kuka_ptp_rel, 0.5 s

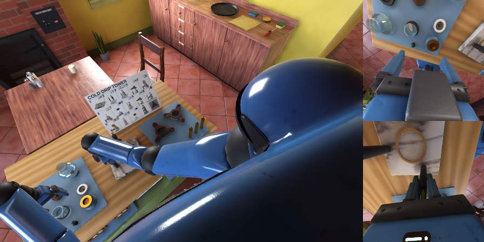R joints -30 35 48 0 -83 -61, 554 57 139, 0 0 -100, -100 -2 0, 21. L joints 14 12 99 0 -111 -4, 490 318 222, 0 0 -100, 17 -99 0, 94. Torso joints 831. Base. Head -40 56. Camera 84 -45 964, 42 -35 -83, -64 -77 0

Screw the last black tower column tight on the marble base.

R: PTP_REL {A1 0.22, A2 -0.18, A3 0.44, A4 0.64, A5 -0.03, A6 42.97}
R: GRIP(0.3)
L: PTP_REL {A1 0.01, A2 0.03, A3 -0.06, A4 0.00, A5 0.02, A6 -0.01}
